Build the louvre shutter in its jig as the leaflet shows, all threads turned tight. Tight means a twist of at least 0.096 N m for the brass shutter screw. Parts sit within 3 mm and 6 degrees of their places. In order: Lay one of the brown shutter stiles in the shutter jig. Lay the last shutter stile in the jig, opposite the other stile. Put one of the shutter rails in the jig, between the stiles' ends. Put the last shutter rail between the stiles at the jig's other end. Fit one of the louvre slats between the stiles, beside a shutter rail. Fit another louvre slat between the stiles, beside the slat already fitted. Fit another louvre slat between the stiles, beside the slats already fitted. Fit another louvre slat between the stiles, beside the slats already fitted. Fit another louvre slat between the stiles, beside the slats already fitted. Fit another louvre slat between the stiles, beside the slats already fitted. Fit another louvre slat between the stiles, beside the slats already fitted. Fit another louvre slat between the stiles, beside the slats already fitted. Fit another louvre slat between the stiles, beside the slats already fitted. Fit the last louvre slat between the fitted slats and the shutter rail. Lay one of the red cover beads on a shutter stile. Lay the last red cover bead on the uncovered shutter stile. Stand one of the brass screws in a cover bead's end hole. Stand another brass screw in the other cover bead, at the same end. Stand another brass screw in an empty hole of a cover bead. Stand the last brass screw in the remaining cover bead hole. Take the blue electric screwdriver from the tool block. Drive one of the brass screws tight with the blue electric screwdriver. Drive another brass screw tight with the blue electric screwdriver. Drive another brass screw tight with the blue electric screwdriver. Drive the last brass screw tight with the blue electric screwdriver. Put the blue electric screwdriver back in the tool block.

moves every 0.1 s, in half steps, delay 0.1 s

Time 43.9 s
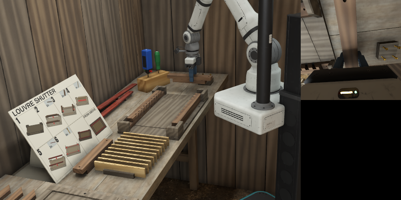C522 R539682758500600500539500592039e570546716

R454488417500498500500
R451496417
R459502428499498501500
R469502447499498501500
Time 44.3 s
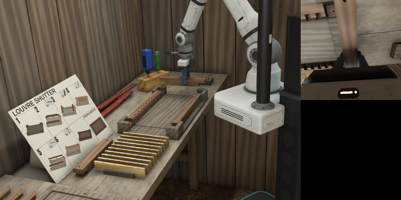C522 R529679741501600500538499593039e565542706

R484502471
hold
hold
R501498501
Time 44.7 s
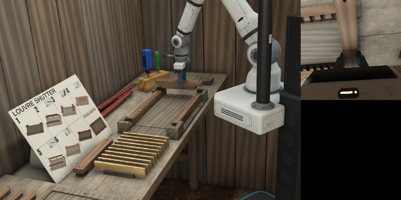C522 R524680733500600500537500593039e563542702

hold
R500508500
R500516500
R501522501
